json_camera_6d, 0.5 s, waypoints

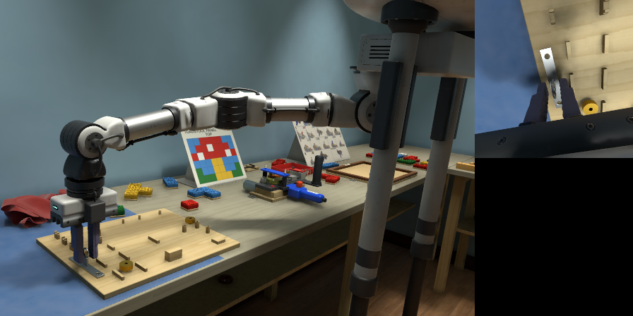R -293 185 758, -7 98 20, 64 -11 76, 19. Base. Camera 397, 7 -98 -20
{"arm": {"position": [-0.293, 0.185, 0.758], "rotation": [-0.767, -0.179, 0.616, 0.638, -0.114, 0.762], "gripper": 0.019}, "base": [0.000, 0.000, 0.000]}

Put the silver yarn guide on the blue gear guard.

{"arm": {"position": [-0.293, 0.191, 0.759], "rotation": [-0.767, -0.180, 0.615, 0.637, -0.113, 0.762], "gripper": 0.000}, "base": [0.000, 0.000, 0.000]}
